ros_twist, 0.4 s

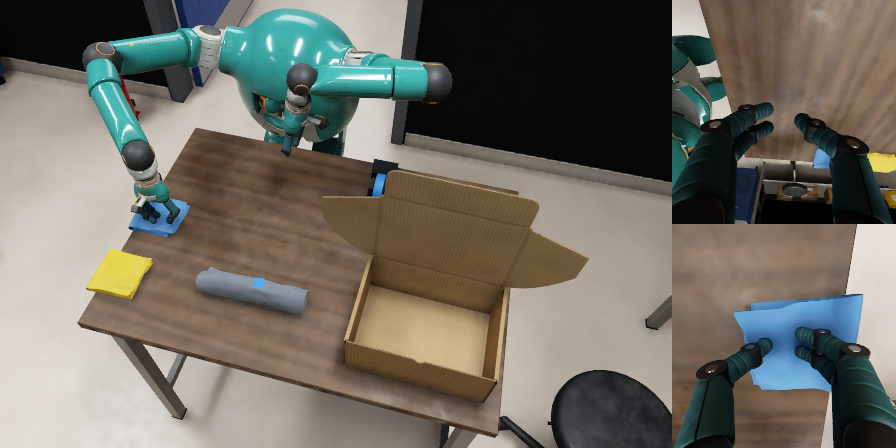R 582 -202 19, 3 0 -100, 0 -100 0, 24, tips 0 -21 145, 12 20 146, -12 19 146. L 377 106 174, -4 -20 -98, 100 -1 -4, 23, tips 0 21 146, 12 -20 147, -12 -19 147. Base. Camera 1321 470 1184, -58 -15 -80, -25 97 1

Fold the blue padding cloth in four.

right_twist: {linear: {x: 0.001, y: -0.001, z: 0.000}, angular: {x: 0.00, y: 0.00, z: 0.00}}
right_gripper: {position: 0.005}
right_thumb: {thumb_x: 0.000, thumb_y: 0.022, thumb_z: -0.008}
right_index: {index_x: 0.000, index_y: -0.017, index_z: -0.004}
right_middle: {middle_x: 0.000, middle_y: -0.017, middle_z: -0.006}
left_twist: {linear: {x: 0.000, y: 0.000, z: 0.000}, angular: {x: 0.00, y: 0.00, z: 0.00}}
left_gripper: {position: 0.023}
left_thumb: {thumb_x: 0.000, thumb_y: 0.000, thumb_z: 0.000}
left_index: {index_x: 0.000, index_y: 0.000, index_z: 0.000}
left_middle: {middle_x: 0.000, middle_y: 0.000, middle_z: 0.000}
cmd_vel: {linear: {x: 0.000, y: 0.000}, angular: {z: 0.000}}
